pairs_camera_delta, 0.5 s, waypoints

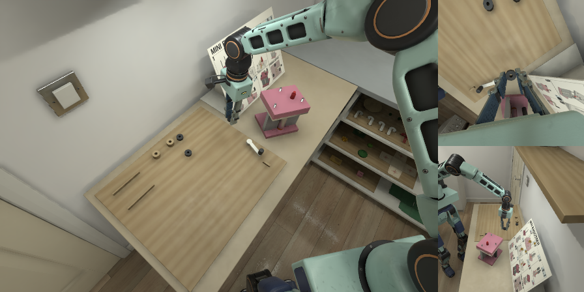R 44 -108 830, -5 55 83, -47 -74 47, 26. Base. Camera 743, 4 -56 -83

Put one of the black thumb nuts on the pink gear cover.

position x=+140 y=-115 z=-31 rotation rx=+0.8 ry=-14.0 rz=-20.9 grip=-26 | base forward=+0 left=+0 turn_left=+0.0
